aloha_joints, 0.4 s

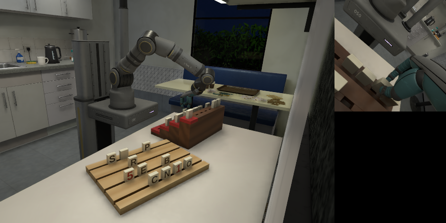R joints 14 41 40 92 -4 87 -144, 380 132 925, -1 1 -100, -99 17 1, 3, tips 13 28 105, 14 50 105, 6 37 59. Torso joints 550. Base. Camera 848 -833 1274, -49 81 -32, 85 52 4
[0.236, 0.713, 0.692, 1.605, -0.064, 1.513, -2.505, 0.04, 0.013, 0.028, 0.105, 0.014, 0.050, 0.105, 0.006, 0.037, 0.059, 0.550, 0.000, 0.000, 0.000]

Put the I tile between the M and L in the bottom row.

[0.231, 0.730, 0.685, 1.609, -0.073, 1.493, -2.507, 0.00, 0.014, 0.032, 0.103, 0.014, 0.046, 0.104, 0.006, 0.037, 0.060, 0.550, 0.000, 0.000, 0.000]
